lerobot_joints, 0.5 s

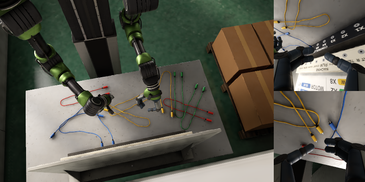R joints -33 -13 104 41 -99 99, 258 -24 928, -16 -11 -98, 53 -85 0, 24, tips 0 -21 129, 12 20 130, -12 20 131. L joints 5 -35 137 -8 -52 -126, 371 200 1061, 37 -37 -85, 71 70 0, 24, tips 0 21 129, 12 -20 131, -12 -20 131. Torso joints 807. Base. Camera 694 88 2153, -37 8 -93, 19 98 0
{"right_j1.pos": -32.7, "right_j2.pos": -12.7, "right_j3.pos": 104.4, "right_j4.pos": 40.5, "right_j5.pos": -99.2, "right_j6.pos": 99.1, "right_grip.pos": 19, "right_thumb_x.pos": 0.0, "right_thumb_y.pos": -20.5, "right_thumb_z.pos": 129.4, "right_index_x.pos": 11.5, "right_index_y.pos": 20.2, "right_index_z.pos": 130.5, "right_middle_x.pos": -11.5, "right_middle_y.pos": 20.1, "right_middle_z.pos": 131.2, "left_j1.pos": 4.7, "left_j2.pos": -35.4, "left_j3.pos": 136.6, "left_j4.pos": -7.8, "left_j5.pos": -52.1, "left_j6.pos": -126.1, "left_grip.pos": 19, "left_thumb_x.pos": 0.0, "left_thumb_y.pos": 20.8, "left_thumb_z.pos": 129.1, "left_index_x.pos": 11.5, "left_index_y.pos": -20.2, "left_index_z.pos": 130.6, "left_middle_x.pos": -11.5, "left_middle_y.pos": -20.2, "left_middle_z.pos": 130.6, "t1.pos": 807.0, "forward.pos": 0.0, "left.pos": 0.0, "turn_left.pos": 0.0}

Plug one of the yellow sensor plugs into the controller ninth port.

{"right_j1.pos": -35.7, "right_j2.pos": -19.6, "right_j3.pos": 107.0, "right_j4.pos": 41.1, "right_j5.pos": -81.8, "right_j6.pos": 113.8, "right_grip.pos": 19, "right_thumb_x.pos": 0.0, "right_thumb_y.pos": -20.5, "right_thumb_z.pos": 129.6, "right_index_x.pos": 11.5, "right_index_y.pos": 21.2, "right_index_z.pos": 130.3, "right_middle_x.pos": -11.5, "right_middle_y.pos": 20.2, "right_middle_z.pos": 131.1, "left_j1.pos": 4.7, "left_j2.pos": -35.3, "left_j3.pos": 136.6, "left_j4.pos": -7.8, "left_j5.pos": -52.1, "left_j6.pos": -126.1, "left_grip.pos": 19, "left_thumb_x.pos": 0.0, "left_thumb_y.pos": 21.0, "left_thumb_z.pos": 129.2, "left_index_x.pos": 11.5, "left_index_y.pos": -20.1, "left_index_z.pos": 131.0, "left_middle_x.pos": -11.5, "left_middle_y.pos": -20.1, "left_middle_z.pos": 131.0, "t1.pos": 807.0, "forward.pos": 0.0, "left.pos": 0.0, "turn_left.pos": 0.0}
